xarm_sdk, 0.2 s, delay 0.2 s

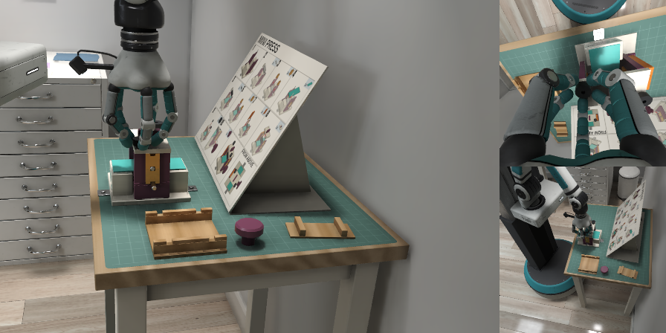R 398 7 123, 0 0 -100, 73 69 0, 30, tips 0 -23 146, 22 -7 146, 13 19 146, -14 19 147, -22 -8 147. Base. Camera 593 -854 411, -1 94 -35, 100 3 7
arm.set_servo_cartesian([398.1, 7.3, 123.3, 179.8, 0.1, 133.5])
arm.set_gripper_position(164)
arm.move_thumb(0.0, -23.0, 146.5)
arm.move_index(21.9, -7.3, 146.1)
arm.move_middle(13.2, 19.0, 146.1)
arm.move_ring(-13.8, 19.1, 146.7)
arm.move_little(-22.4, -7.6, 147.0)
base.move(0.0, 0.0, 0.0)

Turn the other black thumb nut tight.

arm.set_servo_cartesian([397.5, 6.9, 123.7, 179.9, 0.0, 182.0])
arm.move_thumb(0.0, -23.1, 146.5)
arm.move_index(21.8, -7.7, 146.4)
arm.move_middle(12.9, 18.8, 146.4)
arm.move_ring(-13.0, 19.2, 146.8)
arm.move_little(-22.2, -7.7, 147.0)
